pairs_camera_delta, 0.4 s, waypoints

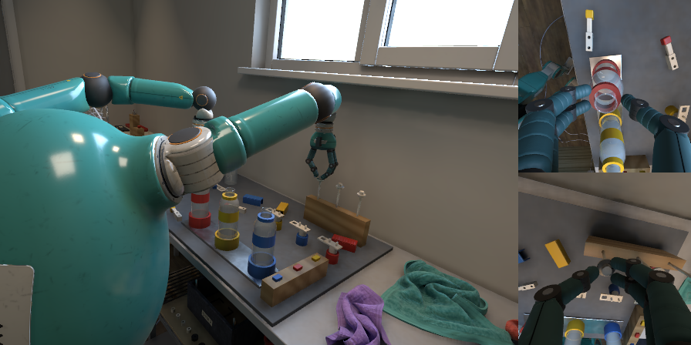R 213 4 1068, -2 96 27, 83 17 -54, 14, tips 0 -16 145, 12 16 146, -12 15 146. L -185 7 969, -10 95 30, 84 -8 54, 38, tips 0 30 145, 12 -25 147, -12 -26 146. Base. Camera 510, 8 -95 -31

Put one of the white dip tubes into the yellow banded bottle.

R: position x=+0 y=+4 z=+1 rotation rx=+0.0 ry=-0.1 rz=+0.0 grip=-10 thumb thumb_x=+0 thumb_y=+5 thumb_z=+0 index index_x=+0 index_y=-5 index_z=+1 middle middle_x=+0 middle_y=-5 middle_z=+1 | L: position x=+3 y=-33 z=-11 rotation rx=+0.0 ry=+0.0 rz=+0.0 grip=+13 thumb thumb_x=+0 thumb_y=+4 thumb_z=+0 index index_x=+0 index_y=-9 index_z=+0 middle middle_x=+0 middle_y=-8 middle_z=+0 | base forward=+0 left=+0 turn_left=+0.0
